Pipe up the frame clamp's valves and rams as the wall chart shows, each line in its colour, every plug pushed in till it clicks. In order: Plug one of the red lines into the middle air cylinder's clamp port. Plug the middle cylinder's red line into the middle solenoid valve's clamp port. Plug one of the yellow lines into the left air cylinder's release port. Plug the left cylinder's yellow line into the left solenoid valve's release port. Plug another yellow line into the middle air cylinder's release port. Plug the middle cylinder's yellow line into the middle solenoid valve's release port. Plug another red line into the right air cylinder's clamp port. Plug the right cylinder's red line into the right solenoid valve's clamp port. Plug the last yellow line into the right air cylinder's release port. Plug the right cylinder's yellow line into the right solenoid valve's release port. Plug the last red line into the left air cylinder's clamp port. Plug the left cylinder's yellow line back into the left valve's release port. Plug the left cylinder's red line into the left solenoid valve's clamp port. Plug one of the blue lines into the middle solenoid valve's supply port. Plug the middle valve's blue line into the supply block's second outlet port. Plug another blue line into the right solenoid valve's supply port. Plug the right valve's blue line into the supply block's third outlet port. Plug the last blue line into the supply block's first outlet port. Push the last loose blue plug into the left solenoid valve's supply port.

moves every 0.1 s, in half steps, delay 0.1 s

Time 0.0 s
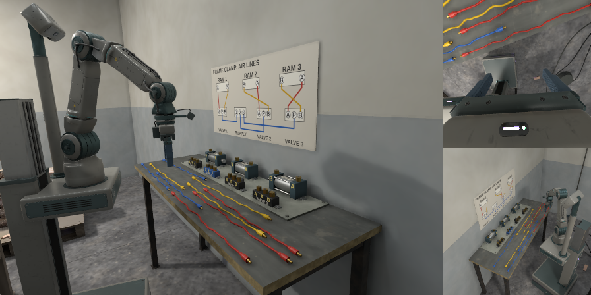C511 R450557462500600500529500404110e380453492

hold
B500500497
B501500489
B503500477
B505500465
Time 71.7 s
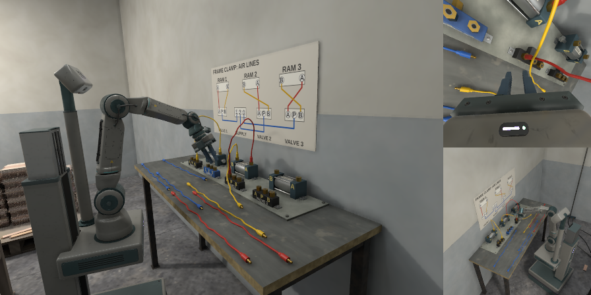C511 R486581548545588485581452465023e391507506

R532506416459480521500
R533508418462480522500
R533510418463480523500
R533514418464480525500
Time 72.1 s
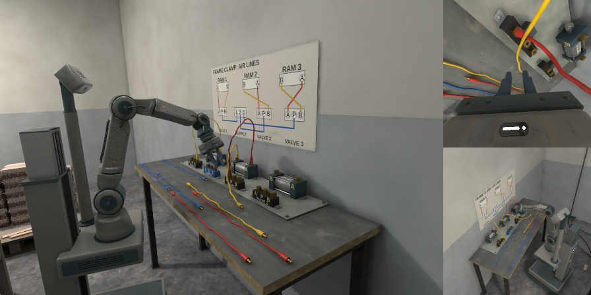C511 R494583530535587465591460492023e399509507

R533520420466480528500
R531526422467480530500
R529534425469482529500
R526542432472484527500e558522494
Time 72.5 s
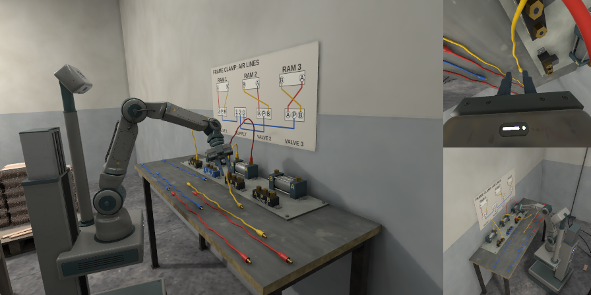C511 R501587512524582448597481515023e410513507

R522546441478488521500
R520546457487494513500
R512534474
R506516487498498501500
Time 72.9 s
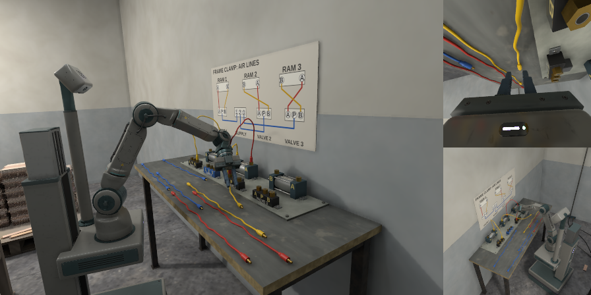C511 R506597500517576437597500525023e421517507

hold
R499498503
hold
hold
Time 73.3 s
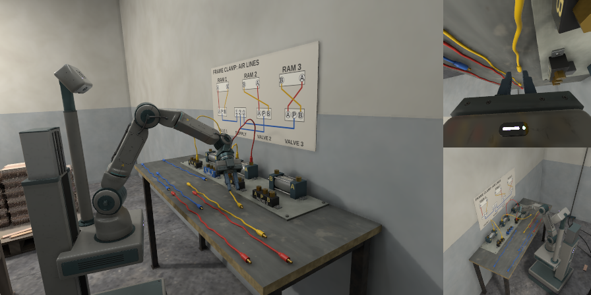C511 R507599498517575437597500526023e422518506

hold
R507508481500498500500
R513518461500496500500
R518526449500492500500
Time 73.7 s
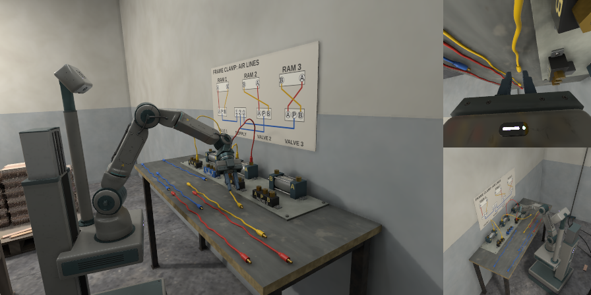C511 R507599497517575437596500527023e422518506

R519526448500492500500
R516530454500494500500
R512530466
R507526481502498499500
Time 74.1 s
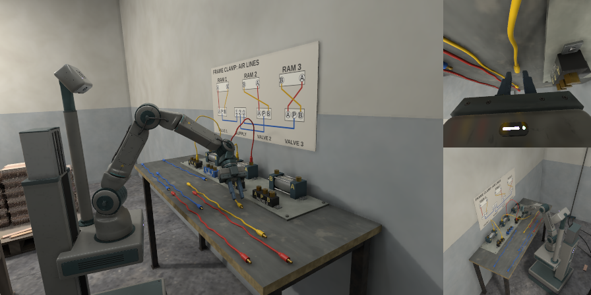C511 R511605486520575438595501531023e424519503

R504520488
R501514494
R499510498
hold
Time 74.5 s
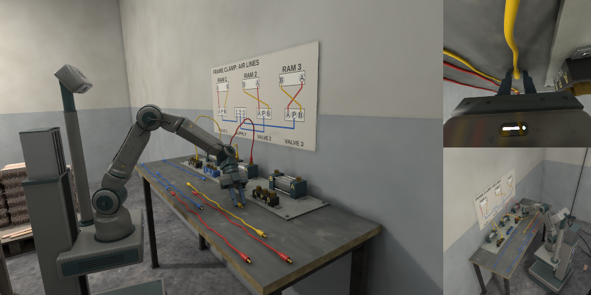C511 R512610483521576438595500532023e426520502

R500504500
hold
hold
R500504500500500500477
hold
